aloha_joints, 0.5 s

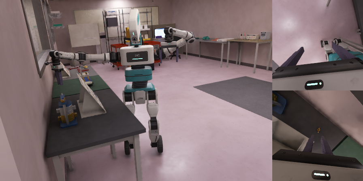R joints 116 77 -101 52 -95 106 16, 381 -685 1060, 0 0 -100, -67 -74 0, 31. L joints 152 61 -115 118 129 -104 55, 312 276 1173, 0 0 -100, 0 -100 0, 128. Torso joints 379. Base. Camera 2030 1 1498, -95 -2 -32, 1 100 -7
[2.654, 1.064, -2.008, 2.056, 2.255, -1.817, 0.964, 1.00, 2.033, 1.344, -1.759, 0.908, -1.659, 1.842, 0.276, 0.24, 0.379, 0.000, 0.000, 0.000]

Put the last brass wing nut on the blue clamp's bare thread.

[2.653, 1.064, -2.008, 2.056, 2.254, -1.816, 0.964, 1.00, 1.779, 1.424, -1.808, 0.987, -1.530, 1.563, 0.396, 0.27, 0.379, 0.000, 0.000, 0.000]
